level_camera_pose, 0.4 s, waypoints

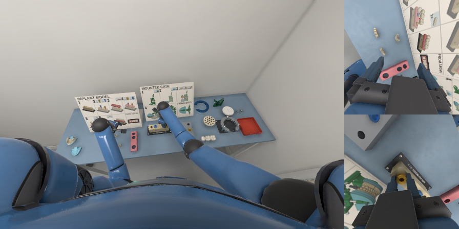R -56 790 439, 0 100 0, -41 0 -91, 28. L -381 706 340, -15 94 31, 35 -24 91, 94. Base. Camera 1717, 0 83 56, 100 0 0
R486697360500600500459500409028 L405676335485594531535476591094 B500500500

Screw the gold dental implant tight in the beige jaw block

R486698360500600500458500409039
